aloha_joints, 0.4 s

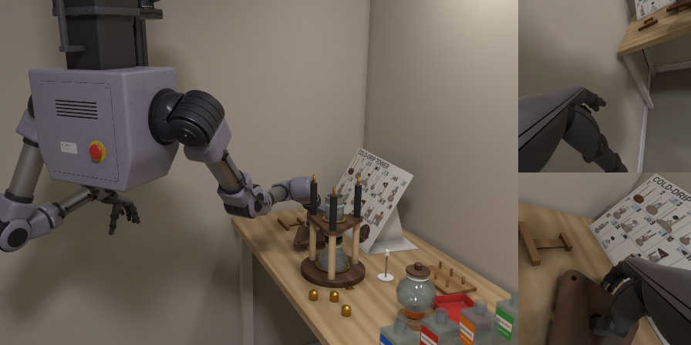R joints 37 -3 47 -15 -49 22, 682 -266 29, 0 0 -100, 97 -25 0, 54, tips 15 12 124, 24 81 125, 5 81 125, -11 40 66, -27 38 59. L joints -27 14 133 7 -68 10, 333 306 81, 0 -1 -100, -100 0 0, 96, tips 15 12 123, 26 -105 124, 5 -106 125, -16 -106 122, -40 -102 103. Torso joints 568. Base. Camera -827 -835 706, 85 45 -27, 47 -88 -1
[-0.469, 0.248, 2.316, 0.125, -1.187, 0.178, 1.00, 0.015, 0.012, 0.123, 0.026, -0.105, 0.124, 0.005, -0.106, 0.125, -0.016, -0.106, 0.122, -0.040, -0.102, 0.103, 0.639, -0.050, 0.828, -0.264, -0.853, 0.383, 0.56, 0.015, 0.012, 0.124, 0.024, 0.081, 0.125, 0.005, 0.081, 0.125, -0.011, 0.040, 0.066, -0.027, 0.038, 0.059, 0.568, 0.000, 0.000, 0.000]

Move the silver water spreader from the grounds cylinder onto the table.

[-0.469, 0.247, 2.316, 0.125, -1.187, 0.177, 1.00, 0.015, 0.012, 0.123, 0.026, -0.105, 0.124, 0.005, -0.106, 0.125, -0.016, -0.106, 0.122, -0.040, -0.102, 0.103, 0.629, -0.049, 0.951, -0.227, -0.963, 0.318, 0.61, 0.015, 0.009, 0.124, 0.024, 0.085, 0.125, 0.005, 0.085, 0.125, -0.012, 0.040, 0.066, -0.027, 0.038, 0.059, 0.568, 0.000, 0.000, 0.000]
